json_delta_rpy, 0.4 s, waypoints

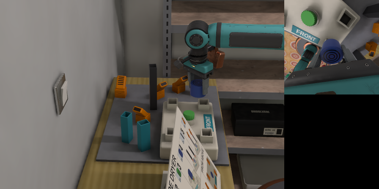R 500 -190 160, -8 -6 -99, 51 -86 1, 60. Base. Camera 892 1083 873, -12 -86 -49, -99 15 -2

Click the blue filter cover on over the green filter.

{"arm": {"position": {"x": 58.4, "y": 88.7, "z": -1.5}, "rotation": {"roll": 0.8, "pitch": -0.1, "yaw": 0.5}, "grip": 0.46}, "base": {"forward": 0.0, "left": -0.1, "turn_left": 0.0}}
